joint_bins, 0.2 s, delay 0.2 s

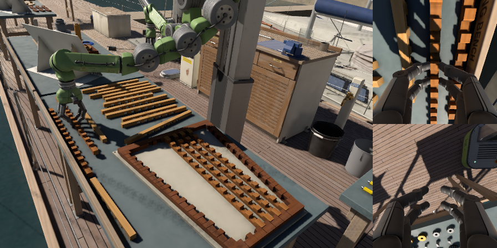R joints 72 -14 80 42 127 139 -35, 215 -608 85, 0 0 -100, 0 100 0, 23, tips 18 -19 146, 18 19 146, -18 19 146, -18 -19 146. L joints -3 47 9 38 141 115 -15, 672 169 28, 0 0 -100, 94 35 0, 11, tips 18 13 146, 18 -14 146, -18 -14 146, -18 13 146. Torso joints 736. Base. Camera 523 1213 633, -27 -81 -52, -96 28 7

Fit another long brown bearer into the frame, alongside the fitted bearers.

128 128 128 128 128 128 128 46 128 128 128 128 128 128 128 128 128 128 128 128 128 128 133 129 125 136 125 0 128 128 128 128 128 128 128 128 128 128 128 128 128 128 128 128
